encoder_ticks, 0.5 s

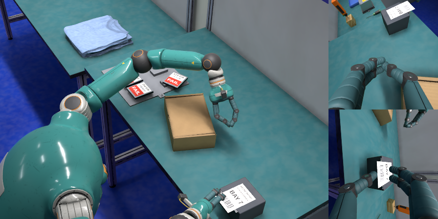R joints 26 92 19 126 98 -39 14, 521 -233 102, 66 61 -44, 45 15 88, 26, tips 0 -22 145, 12 21 146, -12 20 146. L joints 126 61 -73 70 -57 70 -147, 653 76 142, 21 -62 -75, -96 0 -27, 0, tips 0 4 144, 12 -4 146, -12 -5 146. Torso joints 368. Base. Camera 180 -1086 1327, 14 72 -67, 98 -17 2
2349,3099,2268,3479,3160,1600,2209,26,0,-22,145,12,21,146,-12,20,146,3484,2742,1221,2845,1400,2847,373,0,0,4,144,12,-4,146,-12,-5,146,368,0,0,2048

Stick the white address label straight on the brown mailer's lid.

2346,3082,2249,3479,3160,1610,2182,26,0,-22,145,12,21,146,-12,21,146,3425,2937,1247,2962,1468,2884,281,0,0,3,144,12,-2,145,-12,-4,146,368,0,0,2048
